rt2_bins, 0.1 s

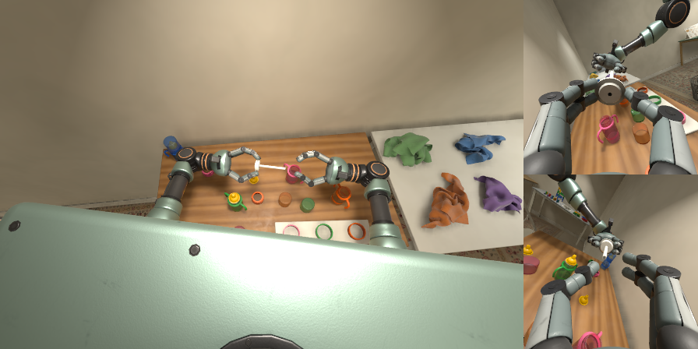R 426 -81 288, 0 100 0, 78 0 63, 32, tips 0 -25 146, 12 25 147, -12 24 147. L 422 68 272, 0 -100 6, -92 -3 -39, 36, tips 0 27 145, 12 -26 146, -12 -26 146. Base. Camera 113 8 874, 42 5 -91, 12 -99 0

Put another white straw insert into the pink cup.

0 128 121 130 128 128 127 147 128 128 128 128 128 128 128 129 128 130 139 125 149 122 119 212 128 128 128 128 128 128 128 128 128 128 128 128
